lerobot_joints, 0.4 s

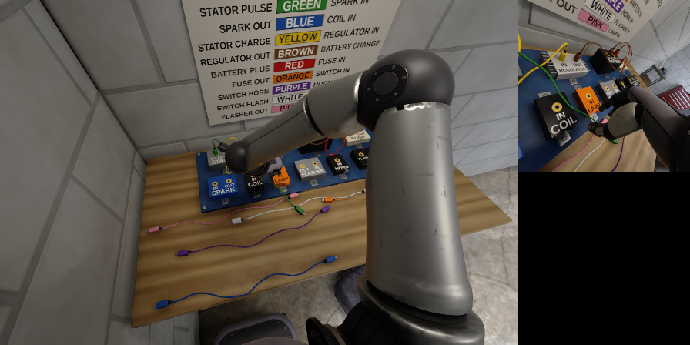R joints 131 16 32 110 88 67 -32, 500 -139 107, 12 2 -99, 39 -92 2, 15, tips 13 20 105, 13 58 105, 5 36 62, -8 33 56. Torso joints 796. Base. Head -14 52. Camera 124 -20 613, 60 -15 -78, -25 -97 0
{"j1.pos": 131.1, "j2.pos": 15.9, "j3.pos": 31.6, "j4.pos": 109.9, "j5.pos": 88.3, "j6.pos": 67.0, "j7.pos": -31.6, "grip.pos": 18, "thumb_x.pos": 12.7, "thumb_y.pos": 20.1, "thumb_z.pos": 104.6, "index_x.pos": 12.6, "index_y.pos": 58.3, "index_z.pos": 105.4, "middle_x.pos": 5.2, "middle_y.pos": 36.3, "middle_z.pos": 62.2, "ring_x.pos": -8.4, "ring_y.pos": 33.5, "ring_z.pos": 55.6, "t1.pos": 796.0, "forward.pos": 0.0, "left.pos": 0.0, "turn_left.pos": 0.0, "pan.pos": -14.2, "tilt.pos": 51.5}

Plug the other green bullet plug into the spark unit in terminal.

{"j1.pos": 129.0, "j2.pos": 18.4, "j3.pos": 27.2, "j4.pos": 109.3, "j5.pos": 98.4, "j6.pos": 76.4, "j7.pos": -57.0, "grip.pos": 18, "thumb_x.pos": 12.2, "thumb_y.pos": 19.4, "thumb_z.pos": 104.7, "index_x.pos": 12.5, "index_y.pos": 57.9, "index_z.pos": 105.3, "middle_x.pos": 5.1, "middle_y.pos": 36.8, "middle_z.pos": 61.8, "ring_x.pos": -8.4, "ring_y.pos": 33.3, "ring_z.pos": 55.2, "t1.pos": 796.0, "forward.pos": -0.2, "left.pos": 0.0, "turn_left.pos": 0.0, "pan.pos": -14.2, "tilt.pos": 51.5}
